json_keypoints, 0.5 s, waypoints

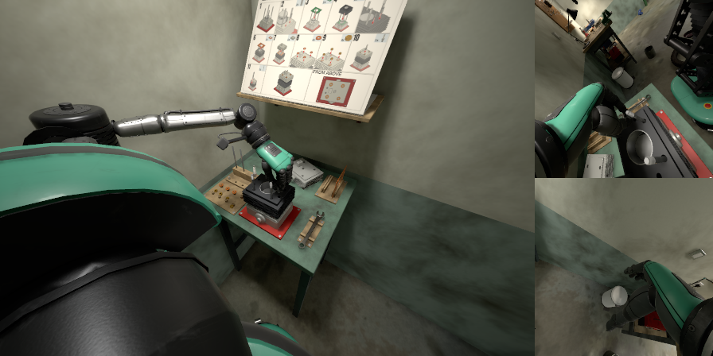R 378 -440 403, 0 0 -100, 100 0 0, 96, tips 15 -12 123, 21 106 124, 4 106 125, -13 107 122, -28 104 102. L 370 316 175, 2 -10 -99, -9 99 -11, 0, tips 15 -37 124, 16 -55 126, 6 -44 68, -10 -41 60, -22 -41 55. Base. Head 45 39. Camera 86 60 553, 51 54 -66, 70 -71 -4
{"right": {"points": [377.7, -440.5, 523.2, 319.7, -440.5, 403.2, 435.7, -440.5, 403.2], "thumb": [14.9, -12.0, 123.1], "index": [21.1, 105.6, 124.2], "middle": [3.9, 106.3, 125.3], "ring": [-12.6, 106.7, 121.6], "little": [-28.2, 104.4, 102.2]}, "left": {"points": [366.7, 328.4, 293.8, 368.8, 325.9, 173.5, 370.6, 306.0, 175.6], "thumb": [15.2, -36.8, 124.4], "index": [16.1, -55.5, 125.8], "middle": [6.4, -44.0, 67.8], "ring": [-10.3, -41.1, 60.2], "little": [-21.9, -40.6, 54.8]}, "base": [0.0, 0.0, 0.000], "head": [0.781, 0.687]}

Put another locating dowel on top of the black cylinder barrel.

{"right": {"points": [377.8, -440.3, 523.3, 319.8, -440.3, 403.3, 435.8, -440.3, 403.3]}, "left": {"points": [365.5, 327.2, 279.8, 367.5, 324.5, 159.4, 369.1, 304.5, 161.6], "thumb": [16.3, -42.4, 122.6], "index": [17.1, -49.5, 123.7], "middle": [6.4, -44.0, 67.9], "ring": [-10.4, -41.0, 60.2], "little": [-21.5, -40.6, 54.9]}, "base": [0.8, 0.0, 0.000], "head": [0.783, 0.686]}
